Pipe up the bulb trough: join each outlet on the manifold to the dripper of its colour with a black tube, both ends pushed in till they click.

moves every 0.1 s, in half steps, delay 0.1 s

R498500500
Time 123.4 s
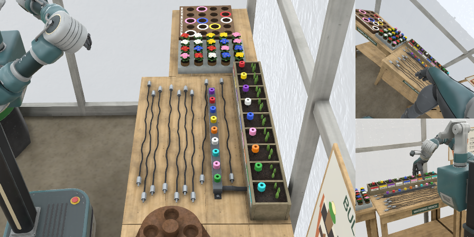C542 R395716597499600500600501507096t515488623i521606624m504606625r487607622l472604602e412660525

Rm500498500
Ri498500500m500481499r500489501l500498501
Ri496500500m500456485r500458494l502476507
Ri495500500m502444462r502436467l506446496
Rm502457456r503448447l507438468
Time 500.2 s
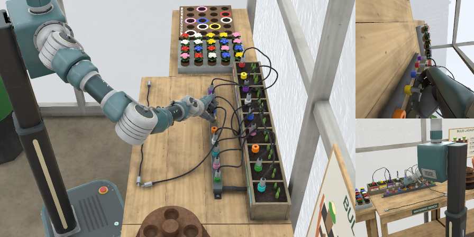C542 R525786568565576506496495600003t514534606i518559609m507545562r490544555l478542551e462708480

hold
hold
R493514498499500502500
R496502501
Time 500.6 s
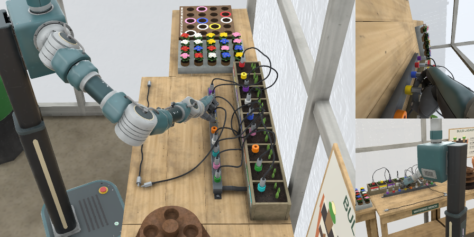C542 R526787568565576508496493600003t513534606i518559609m507545562r490544555l478542551e462709480

R496496501
R496492501
hold
R496494501
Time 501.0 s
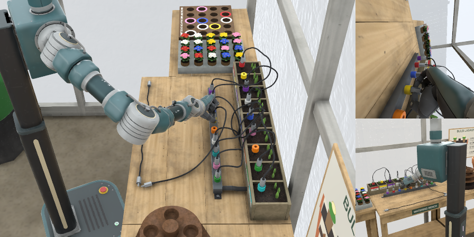C542 R526786568564577507496494600003t515534607i518558609m507545562r490544555l478542551e462707480

hold
R496494501
hold
hold
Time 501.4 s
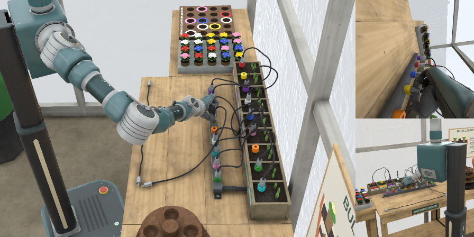C542 R526786568564576507496494600003t515533607i518558609m507545562r490544555l478542551e462707479

hold
R494494501t503515492i503485491m500500501r500499501l500500501
Rt502507496i501495495m500499505r500498503l500500503
Rt502497499i500505498m500498508r500499506l500499505
Rt501493501i498509499m500500506r500498506l501498504
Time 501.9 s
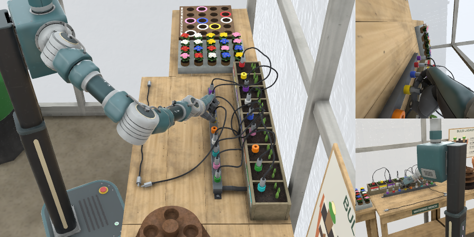C542 R526786568564576507496494600003t516533607i518558609m507544565r490542557l478542552e462707479

Rt502492502i499510500m500500506r500499505l500499503
Rt500494500i499506500m500500505r500499504
Rt500498499i500502500r500500505l500500502
Rt500500498r500500505
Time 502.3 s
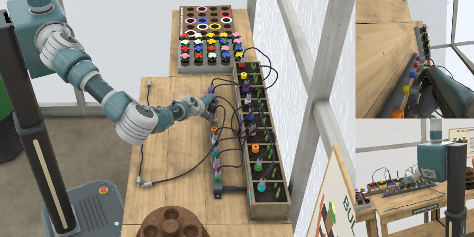C542 R525785568564576508496493600015t517525607i517568607m507543573r490540563l478540556e462707479

R494498499r500500506
R487490499t500501500r500500505l501499502
R483482498
R480478501
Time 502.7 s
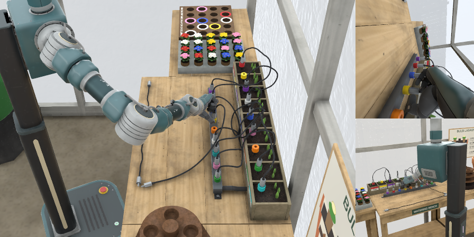C542 R524784568564576508496493600014t517526606i517568608m507543574r490540569l478540559e462707478

R468472497r500500499
R452462495r500500498
R436452493
R428446493r500500498
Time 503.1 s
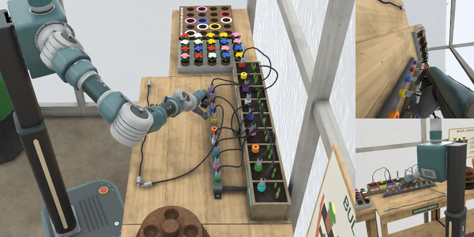C542 R517777567564576508496493600014t517527607i517568608m507543574r490540568l479539559e459704474

R441456494r500500498
R470478497
hold
hold
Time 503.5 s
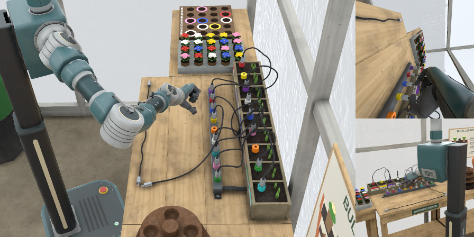C542 R508770566564576508496493600014t517527607i517568608m507543574r490540566l479539559e454699469

hold
hold
hold
R494500501
hold
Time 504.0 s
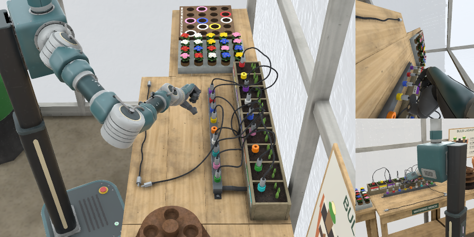C542 R508770566564576508496493600014t517527607i517568608m507543574r490540566l479539559e454699469

hold
hold
hold
Re491512496
Re484524496
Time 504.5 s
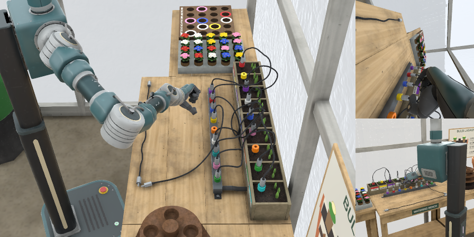C542 R508770566564576508496493600014t517527607i517568608m507543574r490540566l479539559e453699469

Re482524492
Re484522496
Re483526496
Re481528497
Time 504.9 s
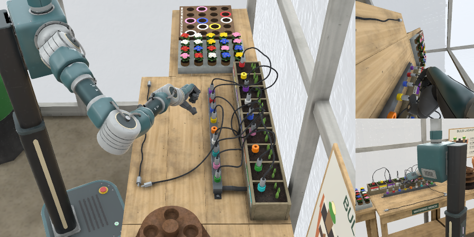C542 R508770566564576508496493600014t517527607i517568608m507543574r490540566l479539559e450704468

Re479530497
R498498500e477532497
Re475536500
Re474538502
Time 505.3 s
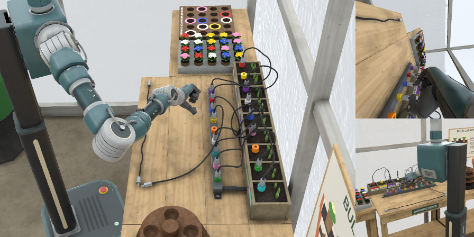C542 R508770566564576508496493600014t517527607i517568608m507543574r490540566l479539559e446711467

Re472540503
Re468544506
Re466550511
Re464554513
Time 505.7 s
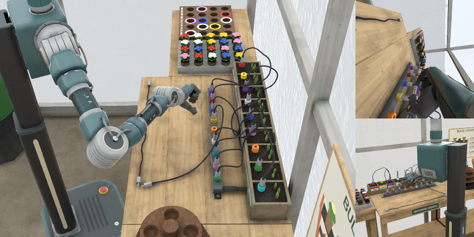C542 R508770566564576508496493600014t517527607i517568608m507543574r490540566l479539559e440720468

Re474540511
R498498500
hold
hold
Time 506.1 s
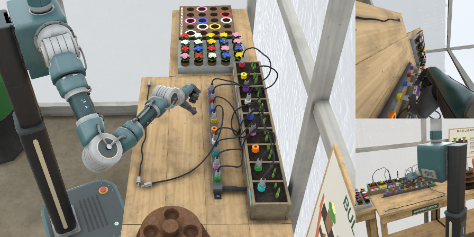C542 R508770566564576508496493600014t517527607i517568608m507543574r490540566l479539559e435728471

hold
R491482488498510517500
R484466477494520536500
R482456469495522547500
R482456467497520548500
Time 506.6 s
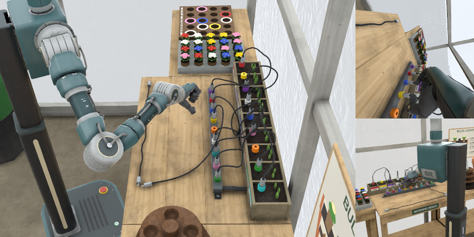C542 R507768564558581504501494600014t517527607i517568608m507543574r490540566l479539559e437725470

R480456462499518546500
R479456458500516543500
R476456452504512542500e500446475
R473460447506506542500
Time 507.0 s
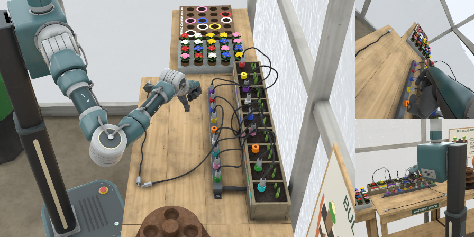C542 R501759555524597496518500598014t517527607i517568608m507543574r490540566l479539559e441715466

R466468438506500540500
R464476430505496538500e477428466
R461488425505492536500e467468475
R458500420506488532500e455516484
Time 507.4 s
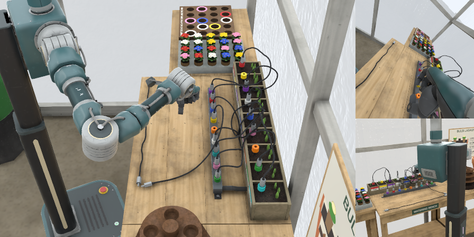C542 R494752542496600500520501598014t517527607i517568608m507543574r490540566l479539559e438701459

R453516409506482532500e453540491
R449530399506476532500e457536494
R448550397503472530500e470524497
R449568401502468526500e485512499
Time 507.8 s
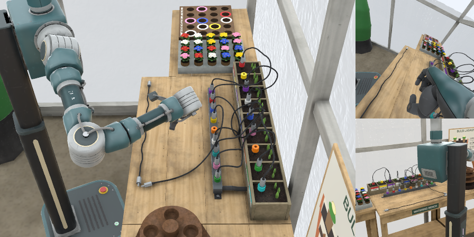C542 R486753526476597502511500599014t517527607i517568608m507543574r490540566l479539559e429706457

R453586411500464518500
R458600420498462509500
R463604435496464501500
R469602448499464494500
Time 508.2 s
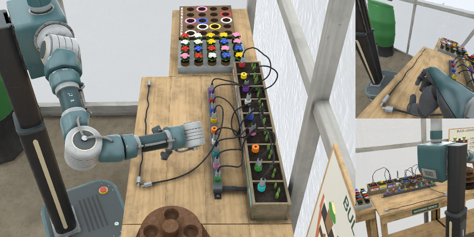C542 R475770503461592495484498599014t517527607i517568608m507543574r490540566l479539559e427709457

R480572468498474492500
R491532488
hold
hold
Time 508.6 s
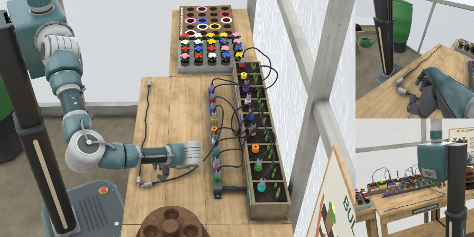C542 R471785495465593488467500594014t517527607i517568608m507543574r490540566l479539559e427713459

R496498501500500500500
hold
R494504499
R481520498
R466536496500502500500
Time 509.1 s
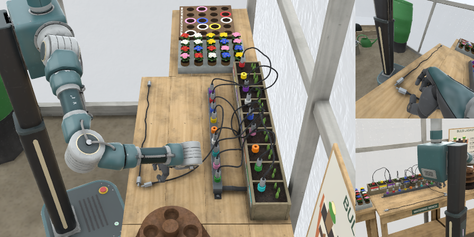C542 R470786495465593488467500594014t517527607i517568608m507543574r490540566l479539559e427713459

R462542495
R466540496500502500500
R481536498
R494532499
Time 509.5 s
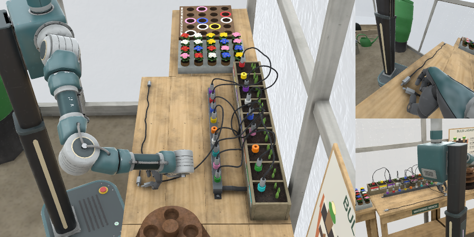C542 R464793494465593488467500595014t517527607i517568608m507543574r490540566l479539559e422716459

R500526502
R499520502
R499510502
hold
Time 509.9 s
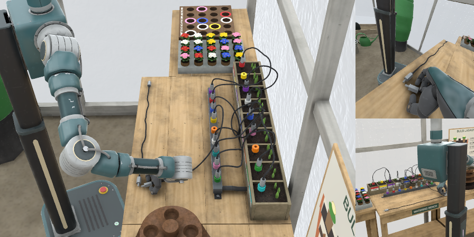C542 R463799494464593488468500595014t518527606i517568608m507543574r490540566l479539559e422719460

hold
Rt499504500i500496500
hold
R496504501t499505501i500496501
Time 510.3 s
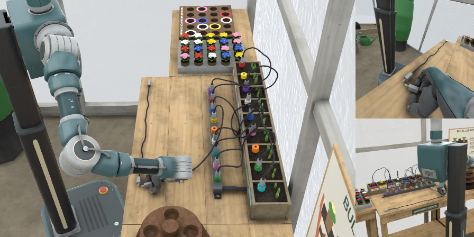C542 R463799494465593488468500595012t519527606i518566607m507543574r490540566l479539559e422719461

R496504501500498500500i500496501
Ri501496501
R496504501500498500500t499502500i501495500
Rt499503500i501495500
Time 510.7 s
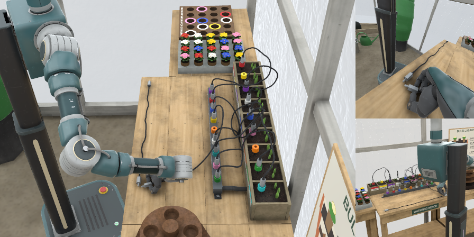C542 R463799494465593488467500594007t519531606i518562608m507543574r490540566l479539559e422719461

R496502501500498500500t499501500i499500500
R496492501t500506497i501494497m500500499r500500498l500500499
R496478501t500513493i502487492m500500497r500500497l500500497e504480491
R507456504t501515492i503485491l501500497
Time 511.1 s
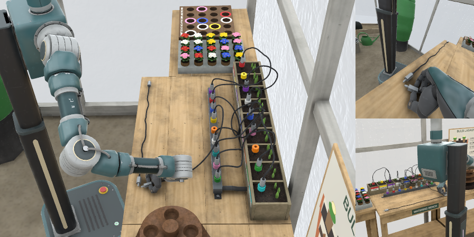C542 R463799494465593487466500594005t518532606i518560608m507543574r490540566l479539559e422719460

R516442508t501510495i502491495m500500497r500500497
R521438511t501508497i501493498m500500497r500500497l501501498
R521442509m500500497l500500498
R512462505m500500497r500500497l500500498
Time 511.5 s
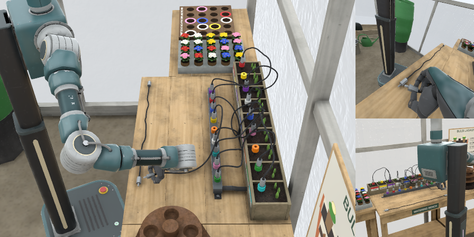C542 R466789495465593487466500594002t518533606i519558606m507543570r490540562l479539556e424713458

Rm500500497r500500497l500500498
R498498500
Rm500500497r500501497l500501498
R500494508500502498500
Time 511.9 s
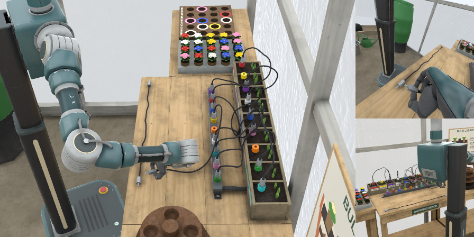C542 R468784496465593487466500594003t518533606i518558607m507543567r491540559l479540553e425711458

R509476547496508484500
R519458588492516469500m500501498r499501499l500501499
R523446612490522461500
R524444614492524459500t501510494i502491496r499501499l500501499
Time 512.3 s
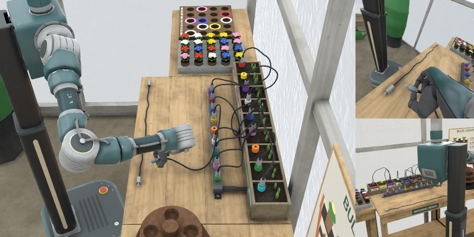C542 R472778508478597486474508596003t518533606i518558607m507544564r490541557l478541552e424710457

R526444613492524459500t501513493i502489495m500501499r500502499
R525448611492522461500t501514491i502487493
R522454600494520467500t502516490i503486492
R519460586497518470500t502518489i501484490
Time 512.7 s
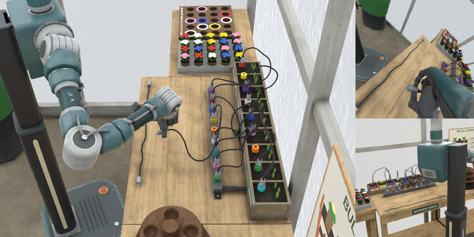C542 R478767531503598481493519598002t518534606i524557607m507545562r490543556l478542551e426707457

R519464578497516472500t504518489i498484490e541520525
R523466579495516470500e539566542
R529468584495516470500t503514492i502487493e544592561
R538470587494518467500t501509495i501491496m500501499r500501499l500501499e553596582
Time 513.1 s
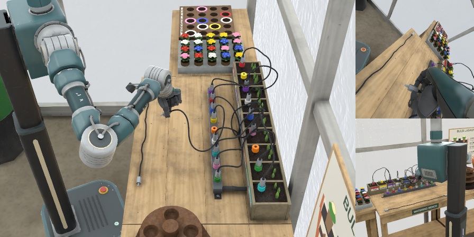C542 R484760547521595476509522597002t518534606i519558607m507545562r490543556l478542551e436711462

R555476591493520463500t501507496i501493497e558598603
R571480596492522461500t501508495i501492496
R581486595492524459500m500499501l500499500
R584492593492524459500t501511494i502490495r500499500
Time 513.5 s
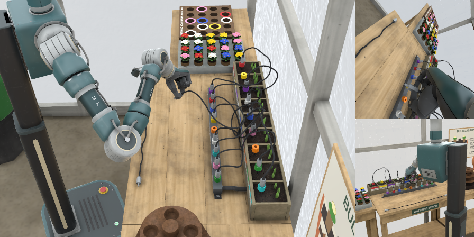C542 R498755566540585467529522593003t519534606i519558608m507546562r490544555l478543550e448732483

R585496588490522459500t501513493i502488493
R587496588490522459500t501514492i501486492l501500501
R589496587492522459500t502516490i500484490
R590498589492522459500t503518489i497483489
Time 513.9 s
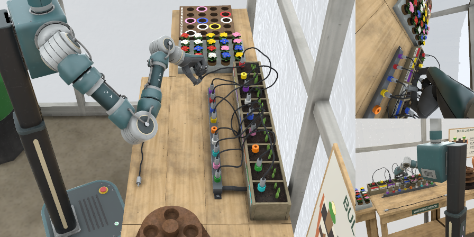C542 R514753582554571455548518586002t518534606i525557607m507545563r490543555l478542550e459740509

R589500587490522459500
R587502586490522459500i502483490
R585504578490522459500
R580506567491520463500
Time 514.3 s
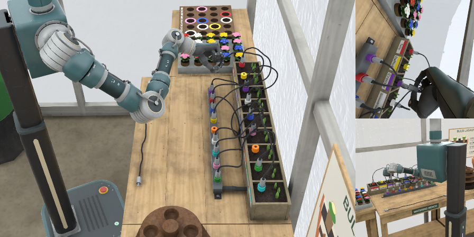C542 R536752603564548440566505575002t519535605i519558607m507545563r490543555l478542551e464740534

R572512550493514473500
R563518532496508484500
R557524515
R552528504500500498500
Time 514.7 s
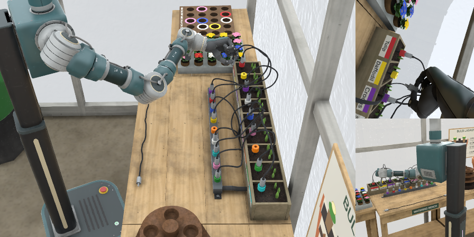C542 R550752613565534432573495568002t519535605i518558607m507545563r490543555l478542551e466735554

R549532496
R536528495
R517514496
Rt502516491i503485491
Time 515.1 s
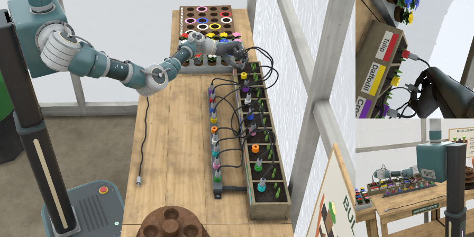C542 R560758613565533432573495568002t519535605i518558607m507545563r490543555l478542551e467731560

Rt501512494i502489494m500500499r499501500l500500499
Rt501507497i501493497m500501499r499501499
Rr500501500
Rt501507496
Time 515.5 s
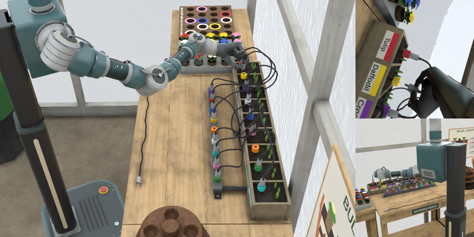C542 R560758613565534432573495568003t519534606i518558608m507545562r490544555l478542550e467731560

R498500500m500500501l500500501
hold
hold
R500506500494500501500
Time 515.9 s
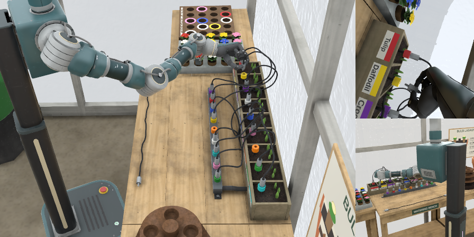C542 R560758613565534432573495568003t520534606i518558608m507546562r490544555l478542551e467731560

R504512501486500501500
R504514501486500501500
R502510501492500500500
R498510500496500501500
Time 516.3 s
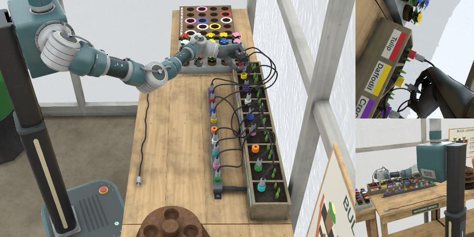C542 R561761613565529430573501568003t520534606i518558608m507546563r490544556l478542551e466730563

R496508501
R496506501
R498506500
R498508500
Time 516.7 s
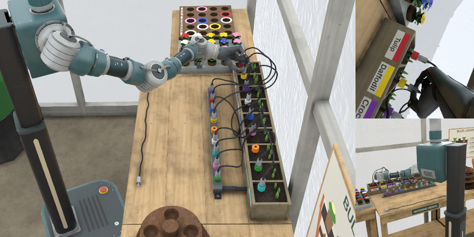C542 R561762613565529430573502568003t519534606i518558608m507546563r490544556l478542551e466729564

R496510499t501508496i502491496r500499500l501500500
R496508499t501510495i502489495
Rt502512493i503488493
Rt502514492i503486492
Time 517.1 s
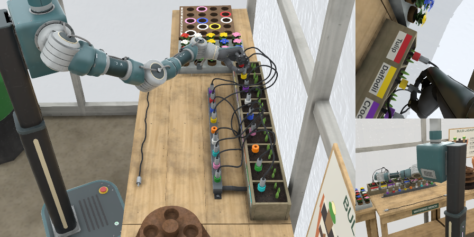C542 R561763613565529430573502568003t519534606i519558608m507546563r490543556l478542551e466729565

Rt502516491i502484490
Rt501517490i500482488
Rt503517490i504483490
R496502499502500501500t503518490i504482490
